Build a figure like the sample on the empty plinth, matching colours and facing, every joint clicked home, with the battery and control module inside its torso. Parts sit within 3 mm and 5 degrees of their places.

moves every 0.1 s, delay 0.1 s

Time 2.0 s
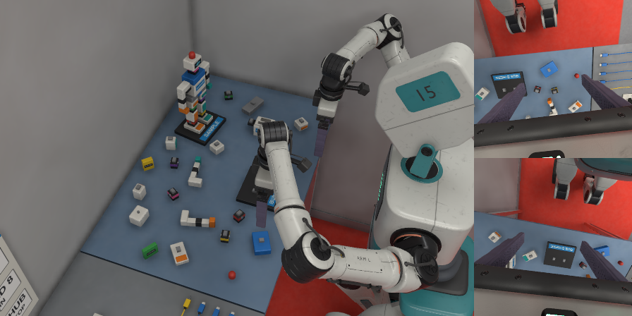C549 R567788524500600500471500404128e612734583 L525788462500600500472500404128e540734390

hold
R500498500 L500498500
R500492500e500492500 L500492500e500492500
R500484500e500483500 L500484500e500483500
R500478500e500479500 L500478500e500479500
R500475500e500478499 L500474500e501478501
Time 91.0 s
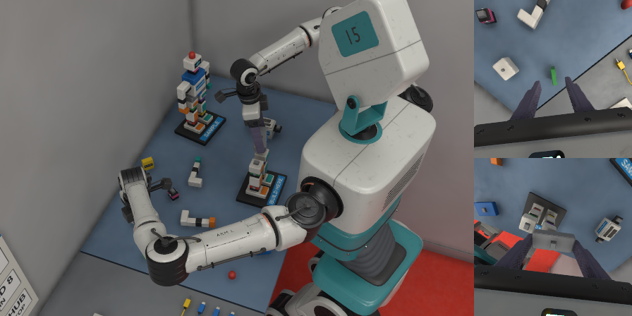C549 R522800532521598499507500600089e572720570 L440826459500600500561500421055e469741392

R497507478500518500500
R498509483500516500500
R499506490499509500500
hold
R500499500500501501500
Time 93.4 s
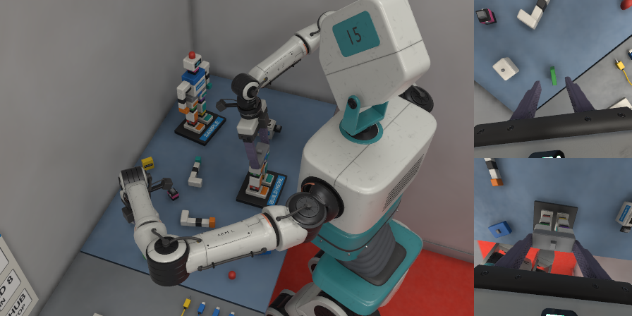C549 R522807523519598494533500594089e569723568 L440826459500600500561500421055e469741392

hold
hold
R501505500
R500499500
R500497500
hold
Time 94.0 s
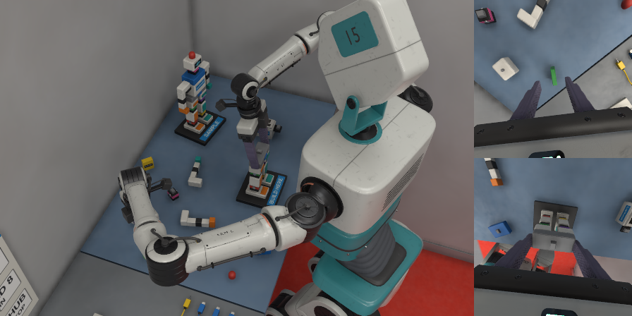C549 R522807523520598493533500595089e569723568 L440826459500600500561500421055e469742392

hold
hold
R500497500500500500515
hold
hold
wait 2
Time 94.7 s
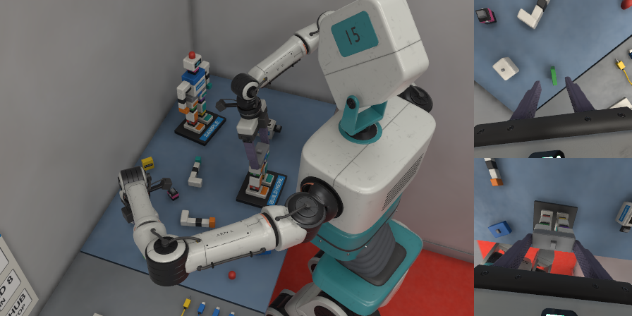C549 R522806523519598494533500595103e569722568 L440826459500600500561500421055e469741392

R500501500
R499500500
R498490501
R496478502
R495475508
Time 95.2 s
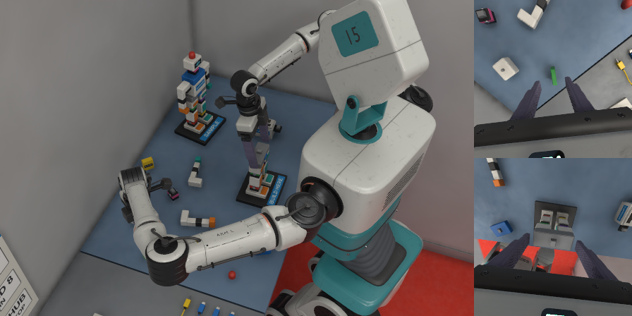C549 R521803523520598494533500594104e569721568 L440826459500600500561500421055e469741392

R497479516500500501500
R499486531501500503500
R501493544502499504500
R503502550501499504500e525501518
R505510551501500503500 Le500496501
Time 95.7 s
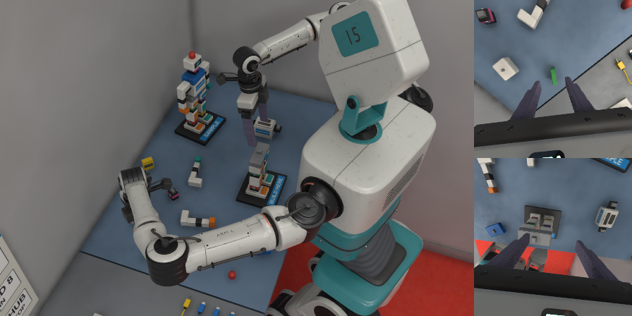C549 R520794539515599495532500595104e576718572 L440826459500600500561500421055e469741392

R506516550502500503500
R507521548502500504500
R508525546502500504500
R508528544502500504500
R508532542502500504500
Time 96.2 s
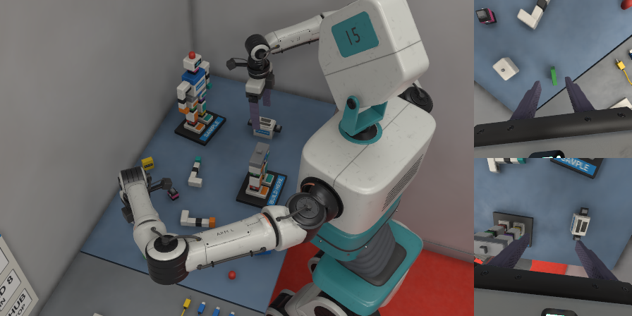C549 R524805566508600497532500595104e590724582 L440826459500600500561500421055e469740392

R508534539502499504500
R507534535502499504500
R507533530501500504500
R506528521e507512504
R503521512501500502500e503507502
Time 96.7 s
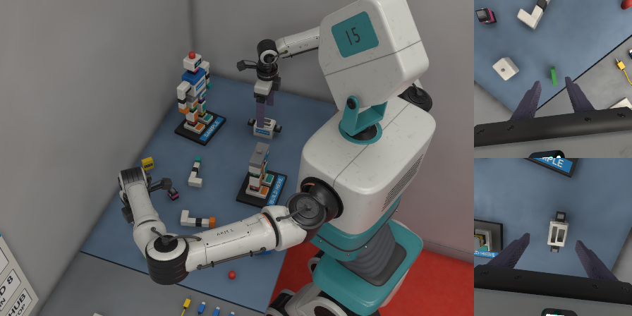C549 R528824585501600499531501595104e599734588 L440826459500600500561500421055e469740392

R501511505
hold
hold
hold
R499512499500500500468
R499524499501501500500
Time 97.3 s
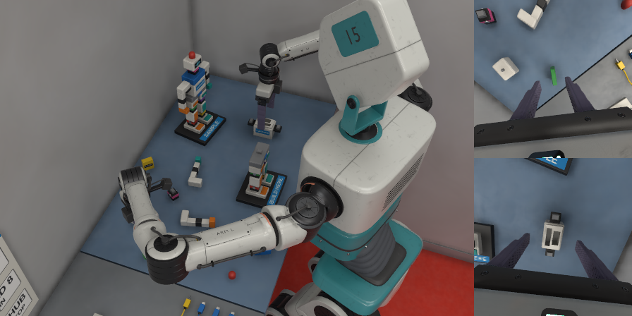C549 R528828587500600500531500595104e600736588 L440826459500600500561500421055e469740392

R499529500
R499526500500500500500
R500522499
R501516500
R500508500
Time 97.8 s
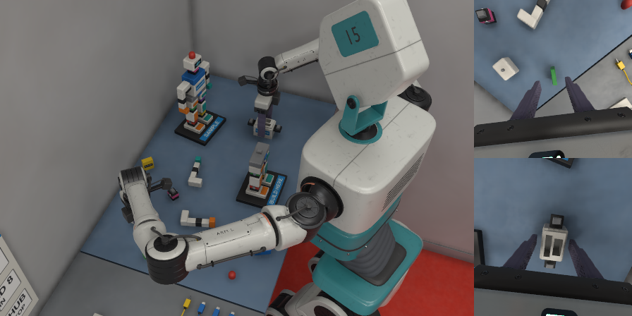C549 R528841587500600500532500595072e596743588 L440826459500600500561500421055e469740392

hold
hold
hold
R500500500500500500460 L500500500500500500479
R500500500500500500460
R500500500500500500460
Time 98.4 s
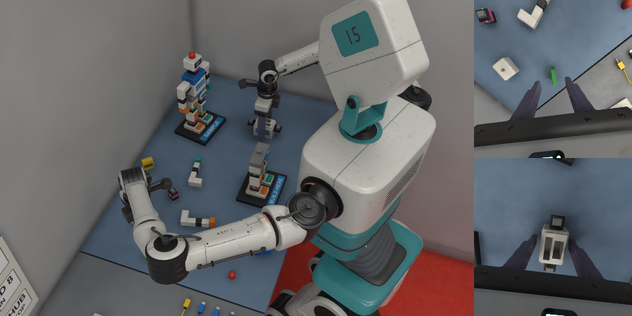C549 R528844587500600500532500595072e596744588 L440826459500600500561500421052e469740392

hold
R500500500500500500460
R500500500500500500460
R500500500500500500490
R500500500500500500490
R500493500500498500490
R500481500500496500500
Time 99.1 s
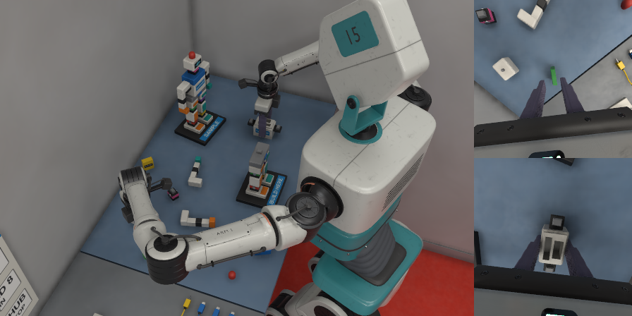C549 R528844587500600500532500595050e596744588 L440826459500600500561500421034e469740392

R499471497500492500500
R499467493500486500500
R498465489500482499500
R497466485500482499500e501482498
R497468482500482500500e499481497
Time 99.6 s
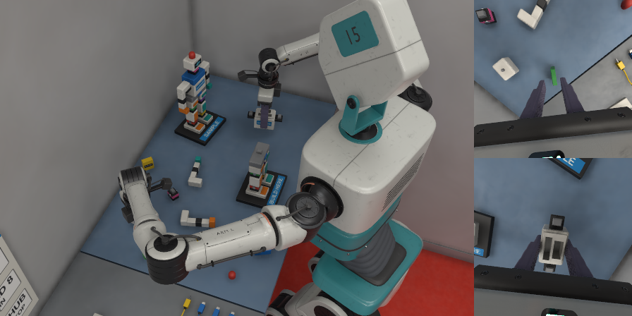C549 R528828584500600501511499599050e599737588 L440826459500600500561500421034e469740392

R497469480499482500500
R496471477499482499500
R496473475500482499500
R496474474500482500500
R496475473499483500500
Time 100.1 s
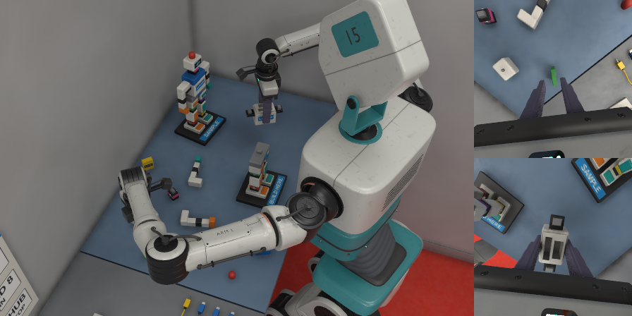C549 R526812572500600501476499597050e598728586 L440826459500600500561500421034e469740392

R496477471499483500500
R496479470500482499500
R496480469500482500500
R496482468500482500500
R496484467499482500500
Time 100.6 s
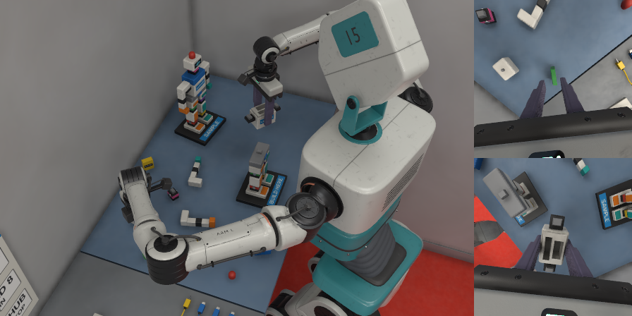C549 R524799556500600501445499583050e593722583 L440826459500600500561500421034e469740392

R496486466499482500500
R496489465500482500500e484490489
R497492465500482499500
R497495465500482500500
R497499466499483500500
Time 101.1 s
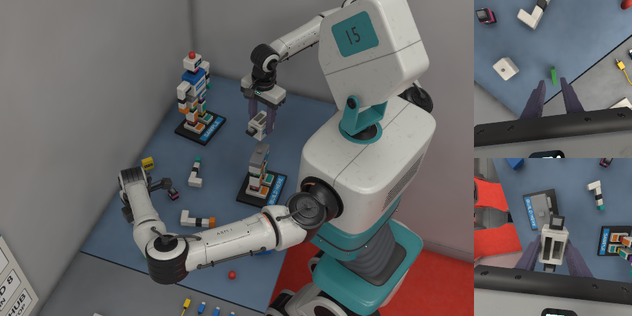C549 R522792537500600501419500559050e584718577 L440826459500600500561500421034e469740392

R498504471499484500500
R499510478499485500500
R499511487500489500500
hold
R500501499
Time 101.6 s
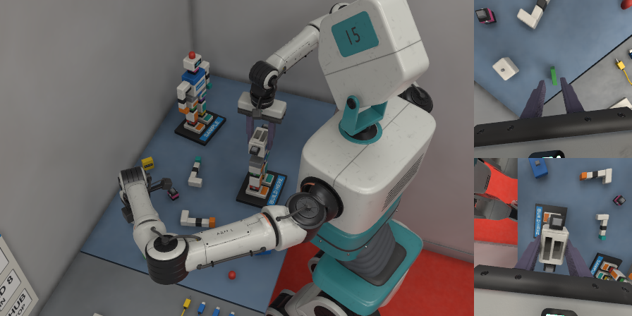C549 R521795523500600500406500534050e576719573 L440826459500600500561500421034e469740392

hold
hold
R500503501 L501509499
R501507501 L501519498499501501500
R501510501 L501522499
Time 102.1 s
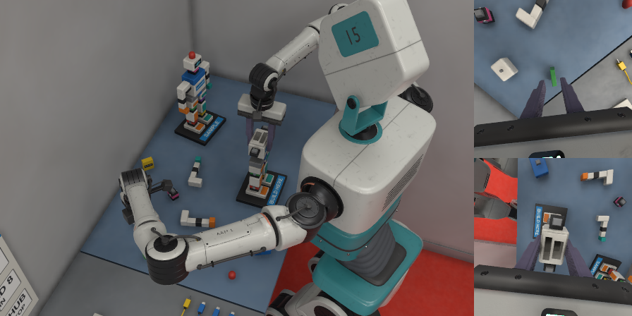C549 R521796523500600501406500533050e576720573 L440829459500600500561500421034e469741393

R500511501 L501521500
R500512500 L500517500
R500512500500499500500 L500512500
R501512500 L500506500
R501512500500500500500 L499503500
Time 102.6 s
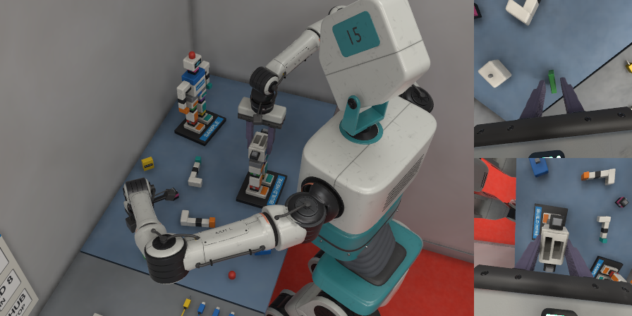C549 R521799523500600500406500533050e576722573 L440838459499600499561500420034e468743395

hold
hold
R500505500
R500499500
R500498500
R500497500
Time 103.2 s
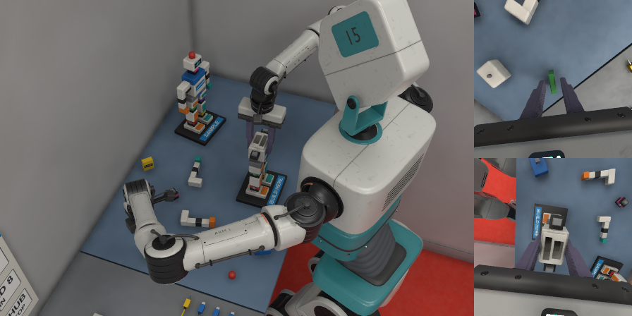C549 R521799523500600500406500533050e576722573 L440839459499600499560500420034e468744395

hold
hold
R500498500500500500522 L500500500500500500466
hold
hold
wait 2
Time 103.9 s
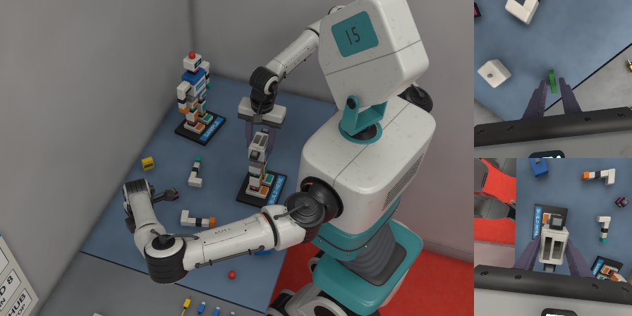C549 R521799523500600500406500533064e576721573 L440838459499600499560500420018e468744395

hold
R500498500 L500498500
R500488500 L501488501500499500500
R500476500500501500500e505486497 L503476503500498500500
R500468501500503500500e506482496 L510466508500496500500
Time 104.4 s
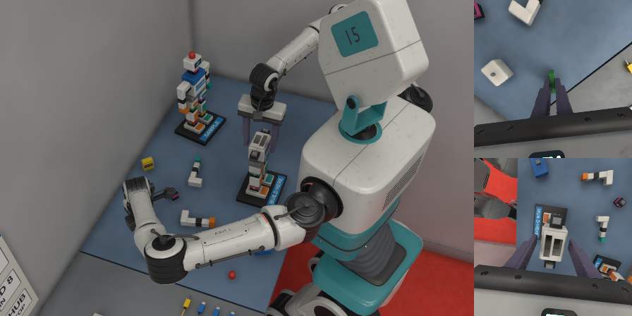C549 R521795523500600500406500533072e576720573 L440834459499600500561500421011e468743394

R498465504500506500500 L517461515500493500500
R493469511500511500500 L523462520500493500500
R488475519500515500500 L527465523500493499500
R485484527500517500500 L529467525500493499500
R484493533500517500500 L531468526499493499500e496482519
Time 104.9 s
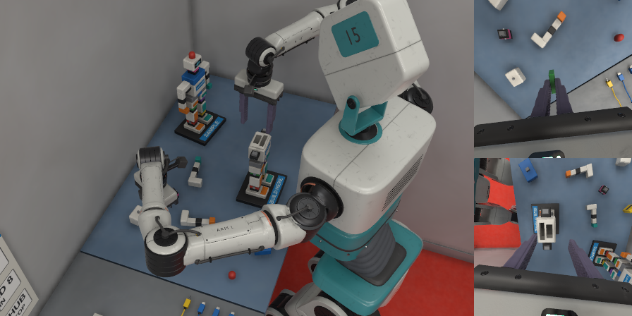C549 R517778529499600500414500551072e579712572 L452814469499600500571501429011e468737395

R484501536500517500500 L532470527499493499500
R484506537500517500500 L532471527500493500500
R485510537501517500500 L533473527500494500500
R487513536501517500500 L534474527500494499500
R489515535500517500500 L535474527501493499500
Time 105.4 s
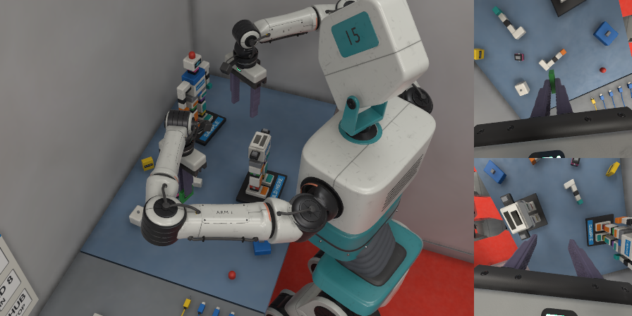C549 R508781549500600500435500576072e580715573 L470798484499600499579500439011e466728408

R490514534500516501500e499506502 L536475527501493500500e503480530
R492510528501513501500 L536476527500493500500e505478533
R494505520501510500500 L536477527500493499500e507480534
R497503511501506500500 L537478527500493499500
L538479527501494499500
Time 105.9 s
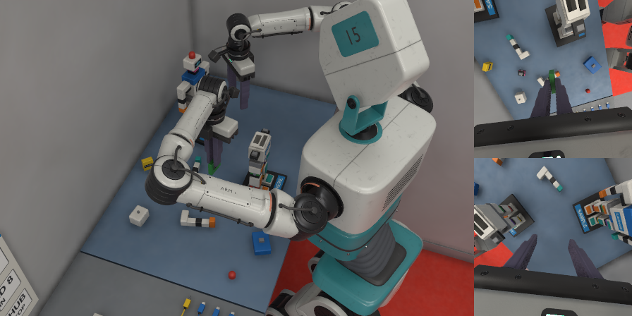C549 R504786564501600499456501590072e578719574 L489784499499600499587500450011e468718426

L539480527501494500500
L539482527500493500500
L540485527500493499500
L539488527501493499500e522485533
L535495524501495500500
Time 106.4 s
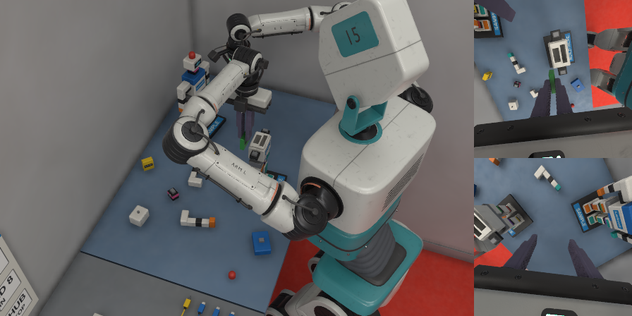C549 R504786565500600500457500590072e578719574 L511775514500600499593500462011e476709446

L530503519501497500500
L520511512
L510514506
L504510502
hold
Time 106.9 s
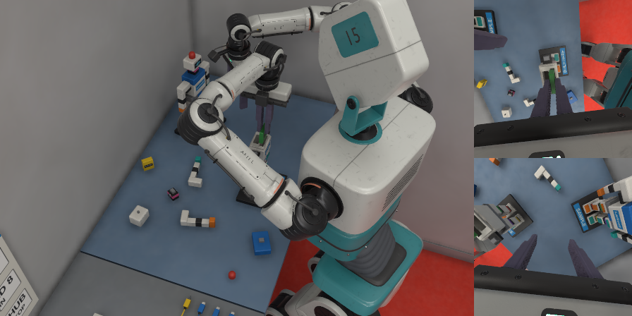C549 R504786565500600500457500590072e578719574 L523778522500600499594500466011e484707458

R500500500
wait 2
L499504500
L499508499
L500509499
L500509500
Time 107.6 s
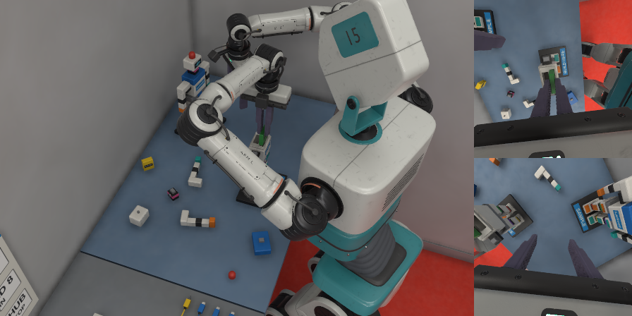C549 R504786565500600500457500590072e578719574 L523780522500600500594500466011e483708459

L500506500499500500500
hold
hold
hold
L500508500
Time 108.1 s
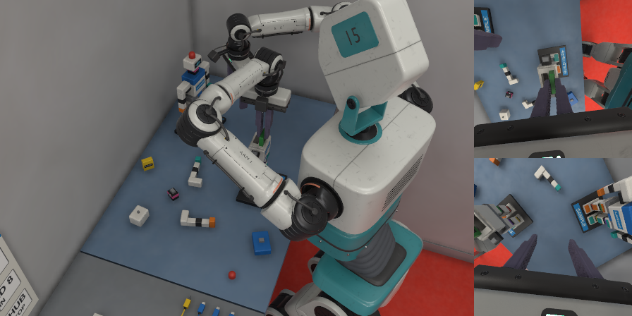C549 R504786565500600500457500590072e578719574 L523783522500600499594500466011e483709459

L500516500
L500515500
L500510500
hold
hold
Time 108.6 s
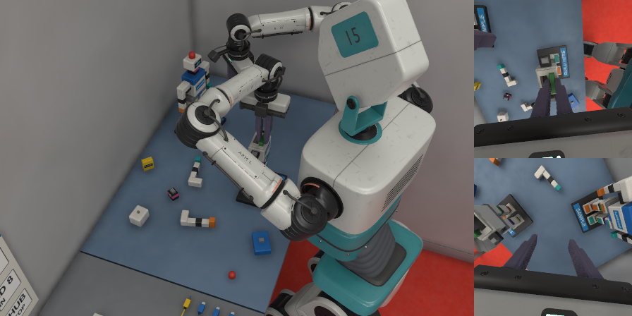C549 R504786565500600500457500590072e578719574 L523788522500600499594500466011e482711460

hold
L500503500500500500540
L500503500500500500540
L499503500500500500540
L500502500500500500540
L500500500500500500522
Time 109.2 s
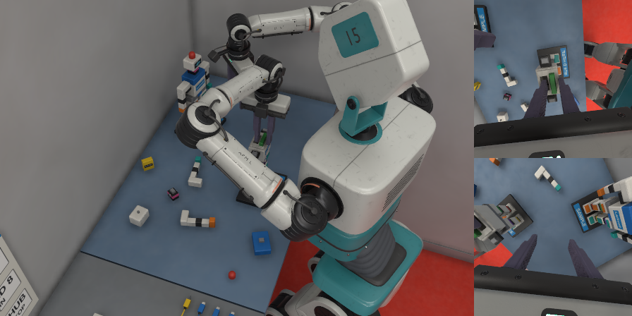C549 R504786565500600500457500590072e578719574 L523789522500600499594500466036e482711460

hold
hold
hold
L499494499
L499483499500499500500
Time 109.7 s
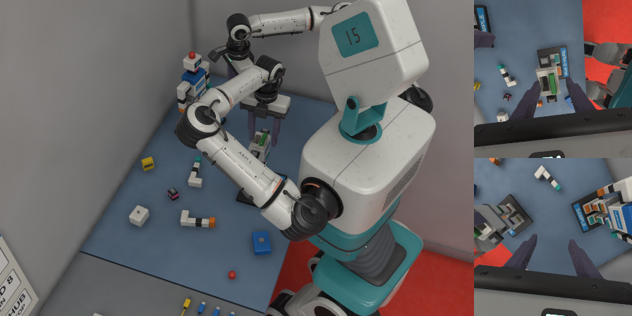C549 R504786565500600500457500590072e578719574 L523789522500600499594500466058e482711460

L493477497502497499500
L484480493503495499500
L472487489504492499500e487495470
L461496488505490498500e482501463
L454504489505489498500
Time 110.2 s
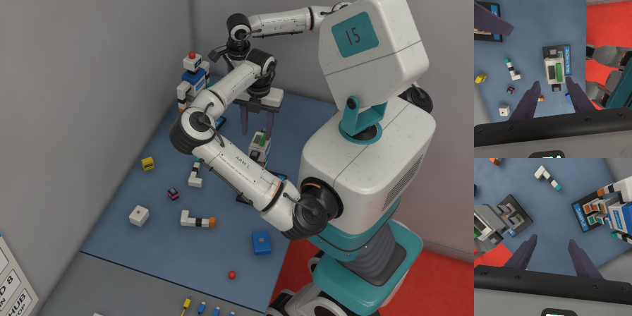C549 R504786565500600500457500590072e578719574 L516780519501600503597500474058e479708451

L451511490505489499500
L451516494506489500500
L452519498506489500500
L453521501505489500500
L454522504505489500500
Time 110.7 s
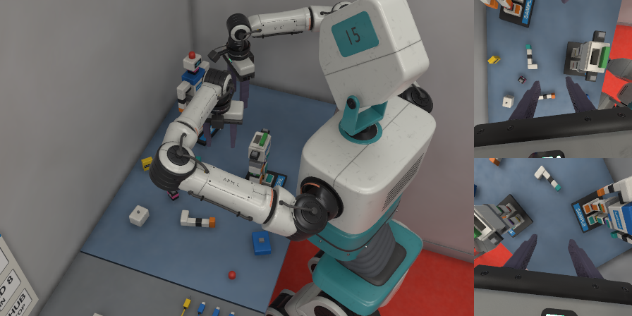C549 R504786565500600500457500590072e578719574 L489786514501599515600499495058e469716432

L454523507506489501500
L455524510506489501500e495514494
L456526512506489501500e496514499
L457526515506489502500e496516503
L458526518506489502500e497516508
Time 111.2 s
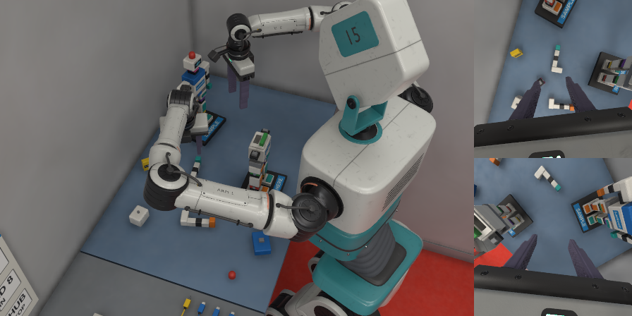C549 R504786565500600500457500590072e578719574 L464799519497597525599499516058e466725427

L460527521506489502500
L461528523506489503500
L463527525506489503500
L466527526506489503500
L470526526505491503500
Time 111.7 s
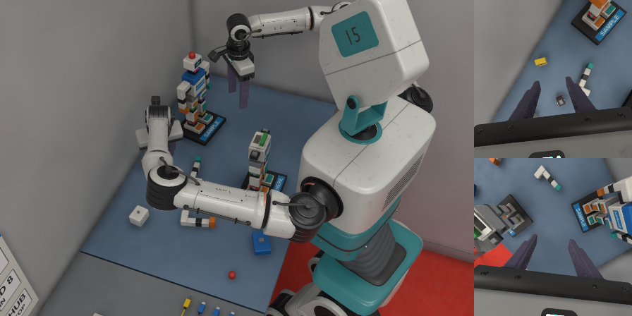C549 R504786565500600500457500590072e578719574 L441815530488594533593500536058e465735435

L477522523504494502500
L485517519
L492511512
L498505506
hold
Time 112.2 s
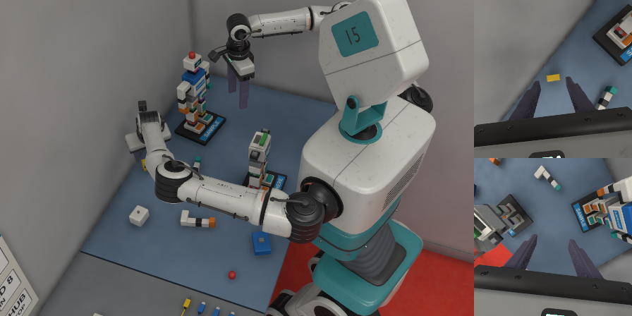C549 R504786565500600500457500590072e578719574 L430826540482592536590500545058e467745447

hold
L500499501
hold
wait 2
L499508503
L497517506
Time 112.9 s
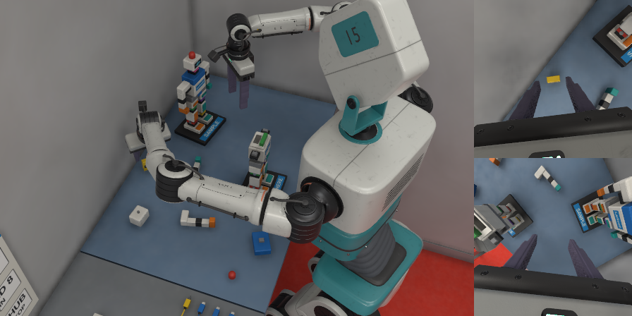C549 R504786565500600500457500590072e578719574 L430826540482591536590500545058e467745447

L497521508
L496519508
L497515506
L498511504
L498506502
